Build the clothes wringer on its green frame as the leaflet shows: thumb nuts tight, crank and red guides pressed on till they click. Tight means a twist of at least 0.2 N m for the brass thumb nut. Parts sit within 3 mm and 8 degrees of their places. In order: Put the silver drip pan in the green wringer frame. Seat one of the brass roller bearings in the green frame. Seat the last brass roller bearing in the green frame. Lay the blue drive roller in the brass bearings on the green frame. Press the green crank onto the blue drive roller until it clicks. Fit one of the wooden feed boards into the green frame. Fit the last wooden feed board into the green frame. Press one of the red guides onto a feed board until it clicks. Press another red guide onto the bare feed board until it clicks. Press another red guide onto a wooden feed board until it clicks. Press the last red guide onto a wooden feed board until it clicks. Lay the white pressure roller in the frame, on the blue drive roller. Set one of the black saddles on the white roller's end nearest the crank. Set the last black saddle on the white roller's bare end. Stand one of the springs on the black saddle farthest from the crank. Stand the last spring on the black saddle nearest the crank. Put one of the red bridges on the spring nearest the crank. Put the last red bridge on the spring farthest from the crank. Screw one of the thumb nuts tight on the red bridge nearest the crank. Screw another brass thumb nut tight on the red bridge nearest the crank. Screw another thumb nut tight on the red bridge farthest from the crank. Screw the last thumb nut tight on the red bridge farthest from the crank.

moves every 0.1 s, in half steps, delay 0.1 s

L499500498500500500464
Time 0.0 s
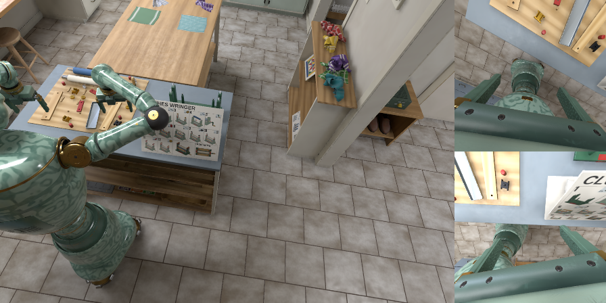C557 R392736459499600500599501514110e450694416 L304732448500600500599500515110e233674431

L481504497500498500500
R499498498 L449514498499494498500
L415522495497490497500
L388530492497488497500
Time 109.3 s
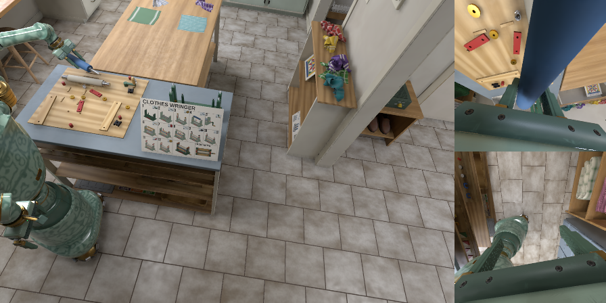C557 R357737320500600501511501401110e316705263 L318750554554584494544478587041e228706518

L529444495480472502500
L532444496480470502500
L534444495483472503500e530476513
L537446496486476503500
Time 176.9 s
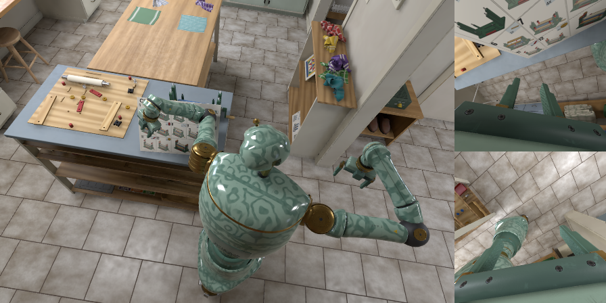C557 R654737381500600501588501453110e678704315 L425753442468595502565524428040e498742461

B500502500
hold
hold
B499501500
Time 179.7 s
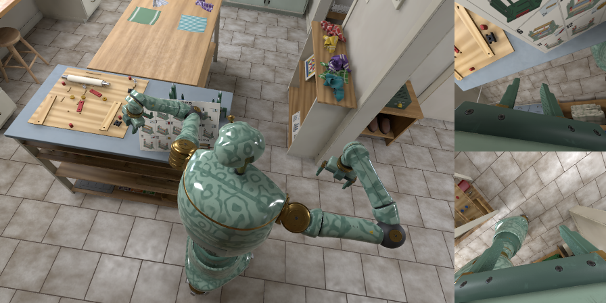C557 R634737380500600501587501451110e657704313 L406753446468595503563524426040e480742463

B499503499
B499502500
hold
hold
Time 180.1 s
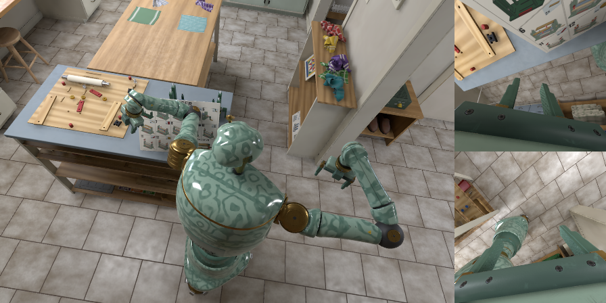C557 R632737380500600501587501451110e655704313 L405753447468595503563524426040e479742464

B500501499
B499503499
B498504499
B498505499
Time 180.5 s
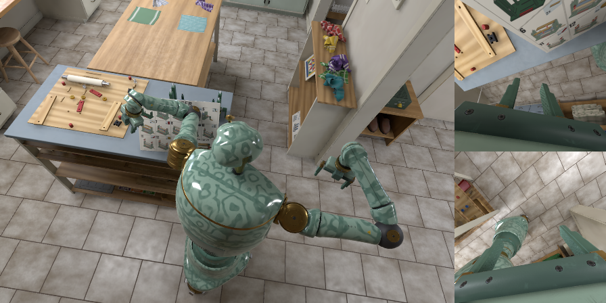C557 R631737380500600501587501451110e654704313 L405753447468595503563524426040e478742464

B498506499
B497506499
B496507499
B496508498
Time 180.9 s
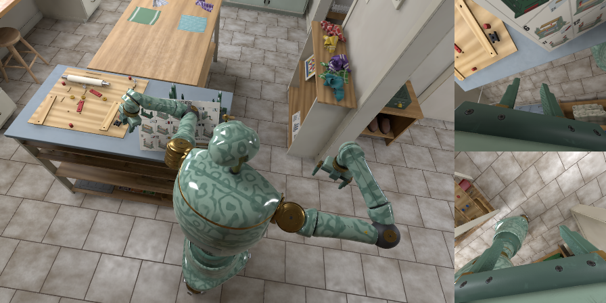C557 R629738380500600501587501451110e652704313 L403753448468595503563524426040e476742464

B496509498
B496510498
B496510498
B496510498
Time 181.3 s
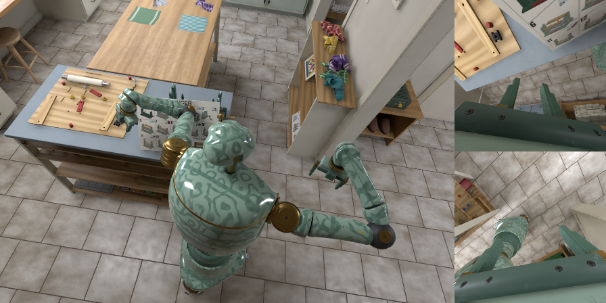C557 R625737379500600501587501450110e648704312 L399753449468595504562524426040e473742465

B496510499
B496510498
B496509498
B496509498
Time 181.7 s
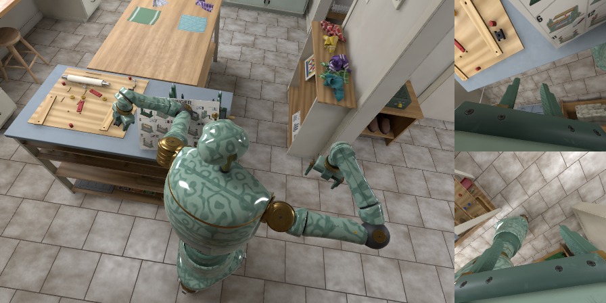C557 R620737379500600501586501450110e642704312 L394753450468595504562524425040e468742466

B496509499
B496508499
B497507499
B497506498
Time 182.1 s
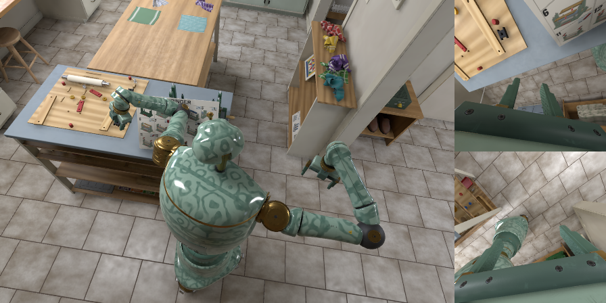C557 R617737379500600501586501449110e639704312 L391753451468595504562524425040e465742466

B498505499
B498504499
B498503499
hold
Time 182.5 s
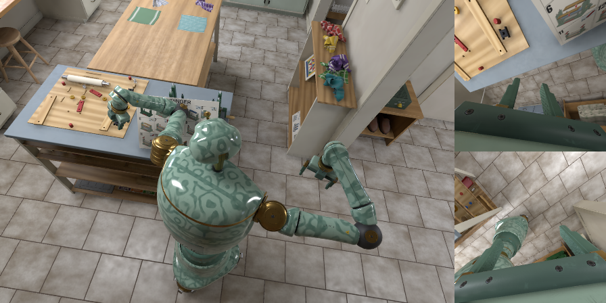C557 R615737379500600501586501449110e636704312 L389753452468595504561524425040e463742467

B500501500
B500501500
B499502500
B499503500
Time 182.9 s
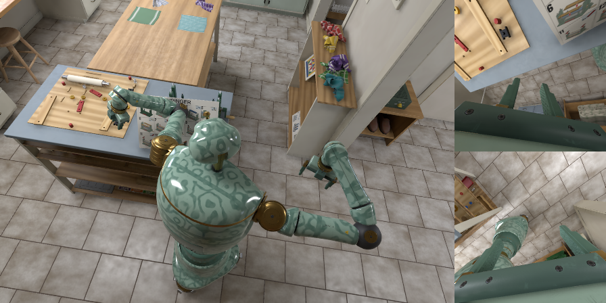C557 R614738379499600501586501449110e635704312 L389753452468595504561524425040e462742467

B498504499
B498505499
B498506499
B497507499
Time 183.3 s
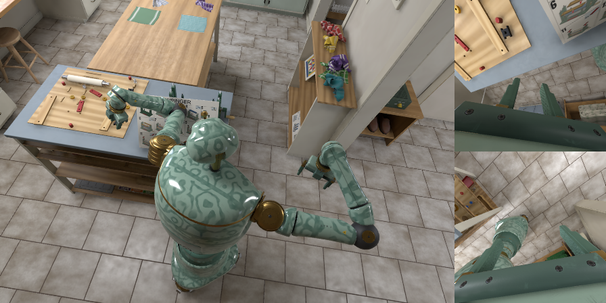C557 R612737379500600501586501449110e634704312 L387753452468595504561524425040e461742467

B496508498
B496509498
B496509498
B496509498
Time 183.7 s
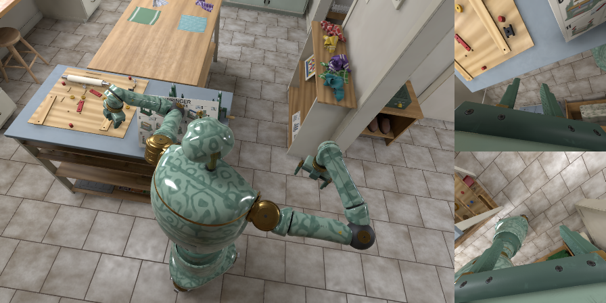C557 R608737379500600501586501448110e629704312 L383753453468595504561524424040e457742468

B496510498
B496510498
B496510498
B495509499
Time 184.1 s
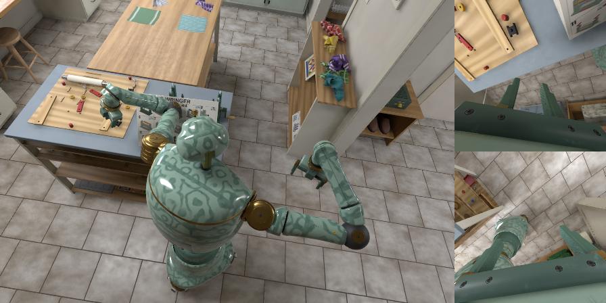C557 R604737379500600501585501448110e625704312 L380753455468595504560524424040e454742469

B496509499
B496509498
B496509498
B497507499
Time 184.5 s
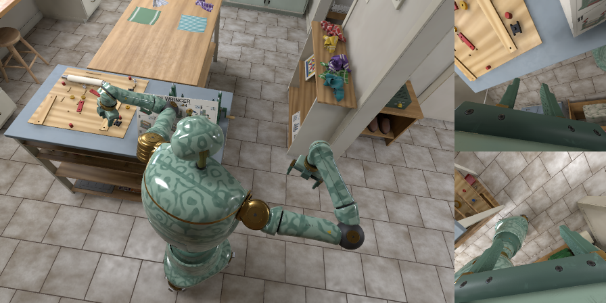C557 R600737379500600501585501447110e620704312 L376753456468595504560524424040e450742470

B497506499
B497506499
B498505499
B499504499
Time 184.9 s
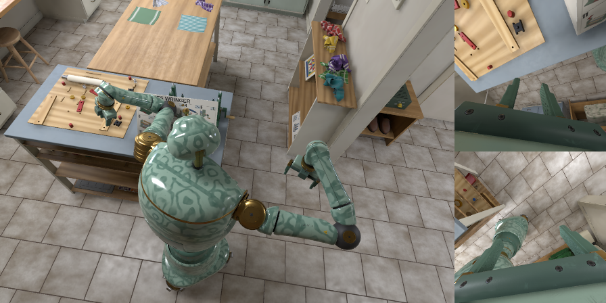C557 R597737379500600501585501447110e617704312 L374753456468595505560524423040e448742470

hold
hold
B499501500
hold
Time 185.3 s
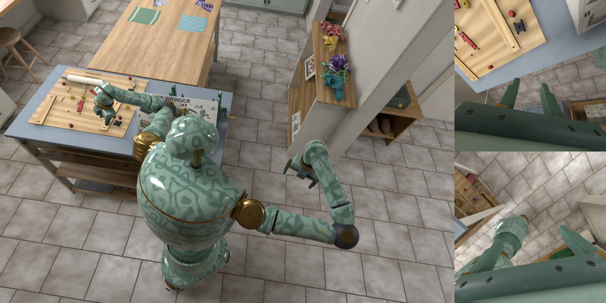C557 R597738379500600501585501447110e616704312 L373753457468595505560524423040e447742470

B499502499
B499504499
B498505499
B497505499
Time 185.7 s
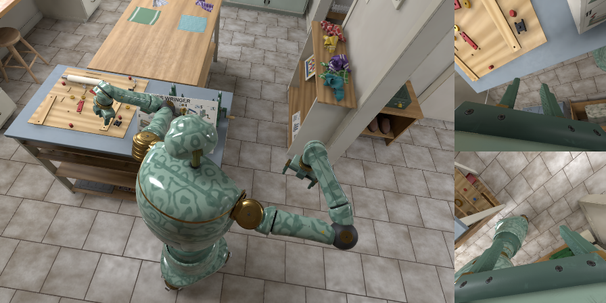C557 R595738379500600501585501447110e615704312 L372753457468595505560524423040e446742471

B497506499
B497508499
B497508499
B496509498
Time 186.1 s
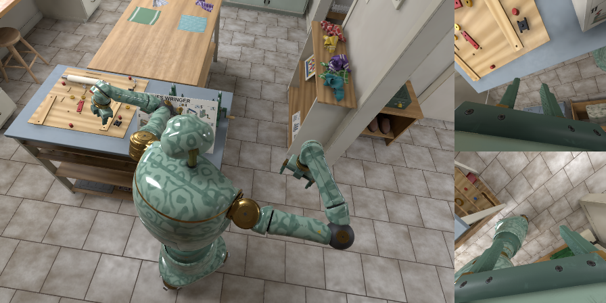C557 R593738379500600501585501447110e612704312 L369753458468595505559524423040e444742471

B496509498
B496509498
B495510498
B495510498
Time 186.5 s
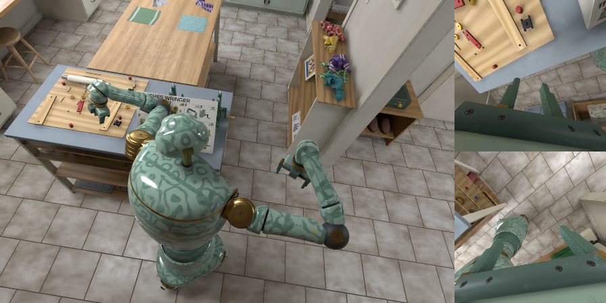C557 R588738379500600501584501446110e607704311 L365753459468595505559524423040e439742472

B496510498
B496510498
B496509498
B496509499
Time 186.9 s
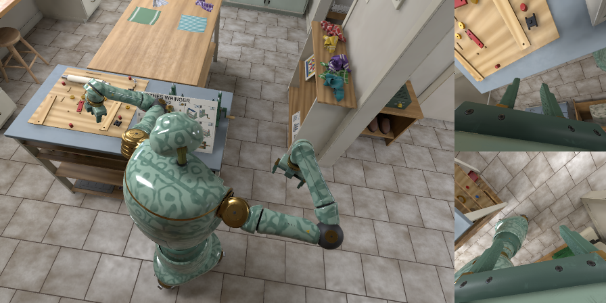C557 R584737379500600501584501446110e602704311 L361753461468595505558524422040e436742473

B496508499
B497507498
B497507498
B497506499
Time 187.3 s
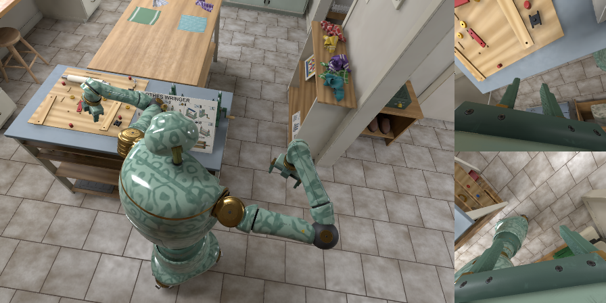C557 R580737379500600501584501445110e598704311 L358753462468595505558524422040e433742474

B498505500
B499504500
hold
B499501499
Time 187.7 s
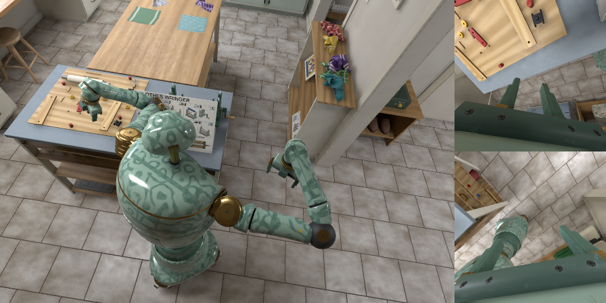C557 R578737380500600501584501445110e597704312 L357753462469595505558524422040e431742474

hold
B500501500
B499502500
B498503499
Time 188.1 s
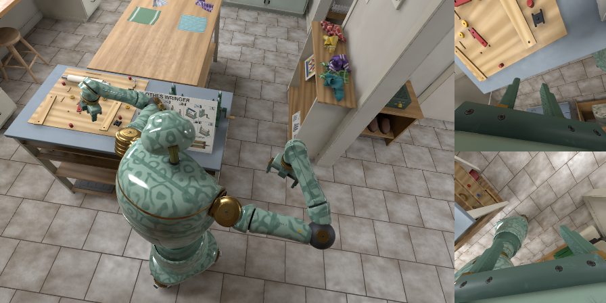C557 R578737380500600501584501445110e596704311 L356753462468595505558524422040e431742474

B498504499
B498506499
B497507499
B497507499
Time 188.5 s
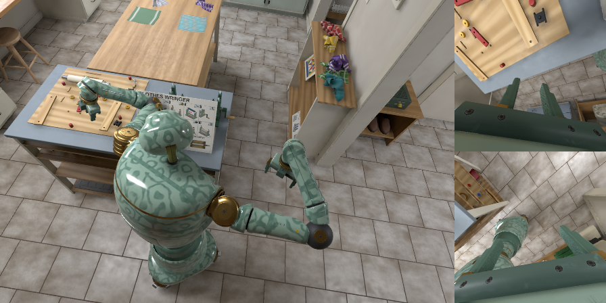C557 R576738380500600501583501445110e593704311 L354753463468595505558524422040e428742475

B497508498
B496508498
B496509498
B496510499
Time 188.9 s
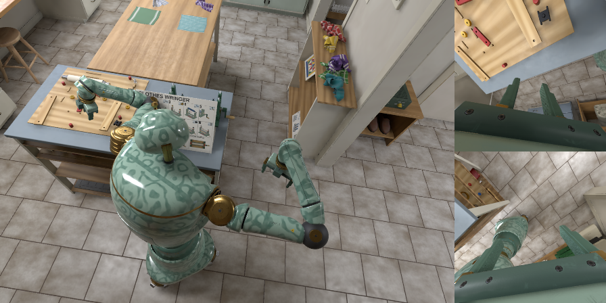C557 R573737380500600501583501444110e591704311 L351753464469595506557524422040e426742475

B496510498
B496510498
B495510498
B495509498
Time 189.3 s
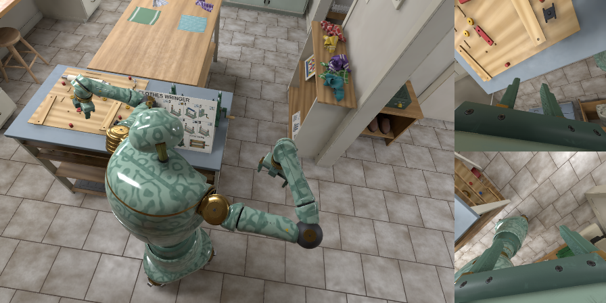C557 R568737380500600501583501444110e586704312 L348753466469595506557524421040e422742477

B496509498
B496509498
B496509499
B497508499
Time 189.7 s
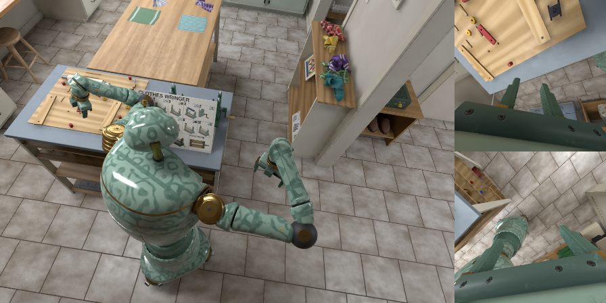C557 R564737380500600501582501443110e581704312 L344753467469595506556524421040e419742477

B497507499
B497506499
B498505499
B498504499
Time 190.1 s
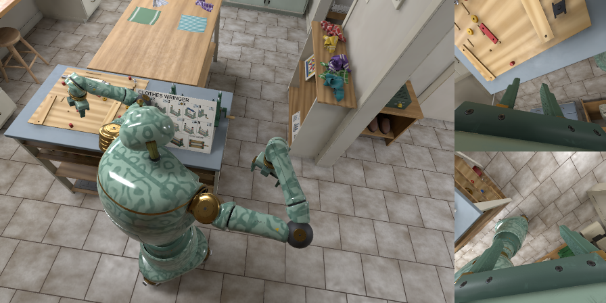C557 R561737380500600501582501443110e577704312 L341753468469595506556524421040e415742478

B499503499
B499502499
hold
B500501500
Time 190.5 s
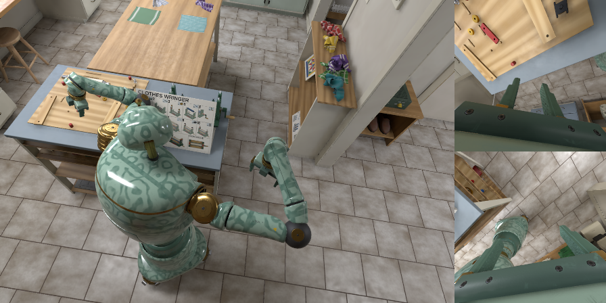C557 R560737380500600501582501443110e576704312 L340753468469595506556524421040e415742478

B500502500
B499503500
B498503499
B498504499
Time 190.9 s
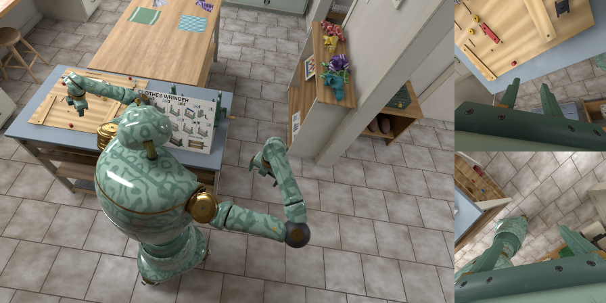C557 R559737381500600501582501443110e576704312 L339753469469595506556524421040e414742479

B498506499
B497507499
B496507499
B496508498
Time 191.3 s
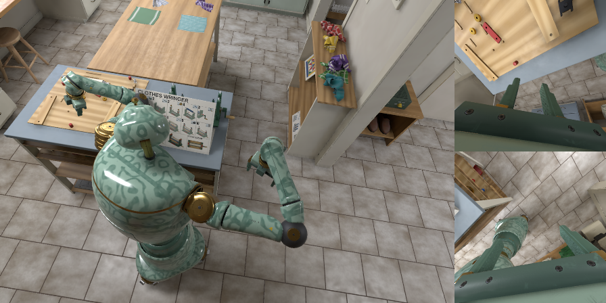C557 R556737381500600501582501443110e572704312 L337753470469595506556524420040e411742479

B496509498
B496509498
B496509498
B496510498
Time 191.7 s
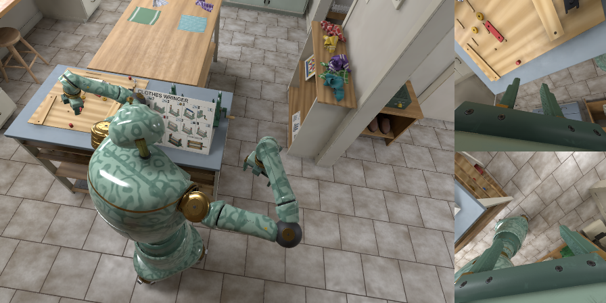C557 R552737381500600501582501442110e568704312 L333753471469595506555524420040e408742480

B496510498
B496510498
B496510499
B496510499
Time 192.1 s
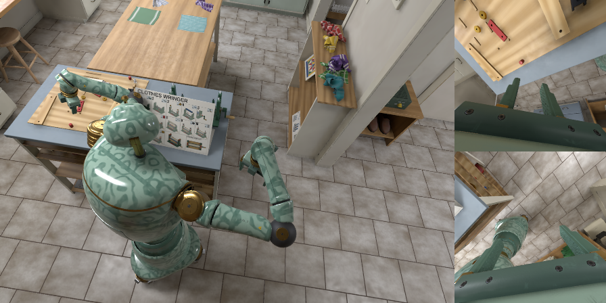C557 R548737381500600501581501442110e564704312 L330753473469595507555524420040e405742481

B496509498
B496508498
B496508498
B496508499
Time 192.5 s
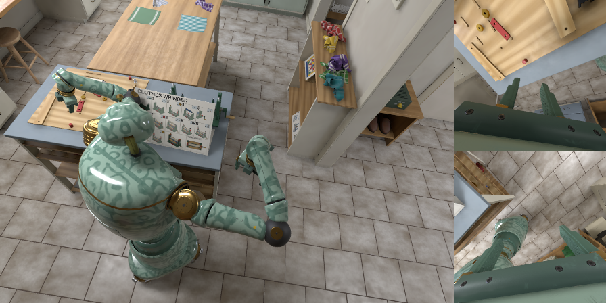C557 R544737381500600501581501441110e560704313 L326753474469595507554524419040e401742482

B497507499
B498505499
B498504499
B498503499
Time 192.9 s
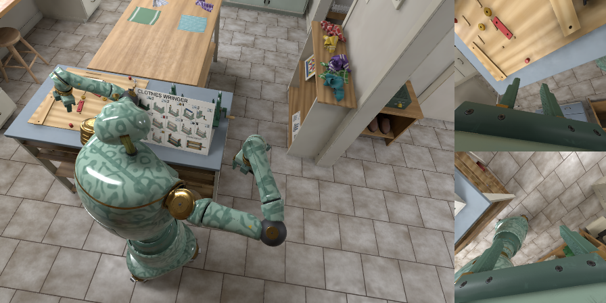C557 R541737382500600501581501441110e557704313 L324753475469595507554524419040e399742483

B499503499
hold
B499502500
B497507499
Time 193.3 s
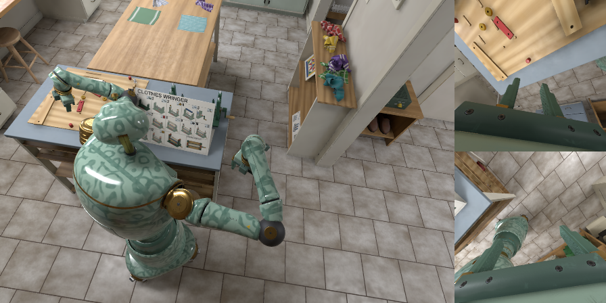C557 R540738382500600501581501441110e555704313 L323753475469595507554524419040e398742484

B493515497
B490524495
B487531494
B484536493
